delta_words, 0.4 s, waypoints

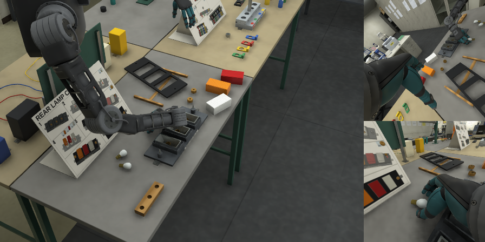R -146 1259 1362, -59 80 3, 3 -1 100, 51, tips 16 15 124, 24 80 125, 6 81 125, -10 40 65. L -8 983 1803, 0 100 0, -57 0 82, 96, tips 15 12 123, 21 -106 124, 4 -106 125, -13 -107 122. Base. Camera 1280, 0 67 74, 100 0 0

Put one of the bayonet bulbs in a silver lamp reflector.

R left 1 down 3 tipright 1 open 3t499498500i500500500m500500500r500500501 L right 0 B500500500
